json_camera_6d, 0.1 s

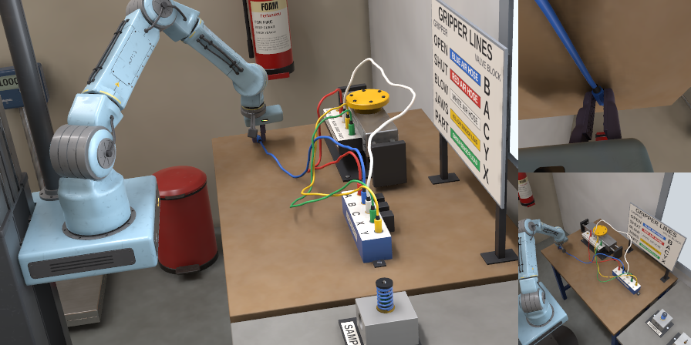R -8 -98 2187, 8 76 64, -98 18 -9, 13. Camera 870, -11 -90 -43
{"arm": {"position": [-0.008, -0.098, 2.187], "rotation": [0.190, 0.621, -0.760, -0.979, 0.183, -0.095], "gripper": 0.013}}

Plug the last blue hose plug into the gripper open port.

{"arm": {"position": [-0.008, -0.108, 2.182], "rotation": [0.257, 0.587, -0.768, -0.957, 0.267, -0.116], "gripper": 0.000}}
